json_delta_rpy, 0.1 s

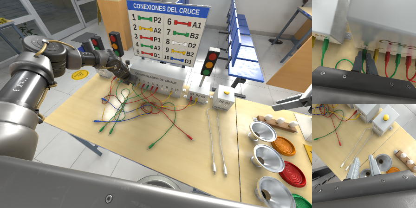R 440 -374 297, 30 30 -91, 71 -71 0, 26. L 726 271 61, 48 -11 -87, -22 -98 0, 12. Base. Camera 124 12 617, 62 10 -78, 16 -99 0

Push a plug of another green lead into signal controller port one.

{"left": {"position": {"x": 2.9, "y": -0.6, "z": 0.0}, "grip": 0.00}}
